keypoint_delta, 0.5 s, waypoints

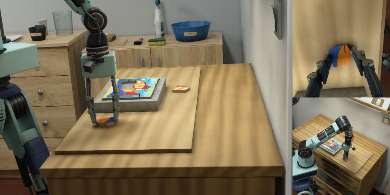R -157 447 1344, 0 100 1, -100 0 -4, 52. Base. Camera 491, -2 29 96, 100 7 0

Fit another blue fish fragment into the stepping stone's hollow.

R509436540486500475514499528 B500500500
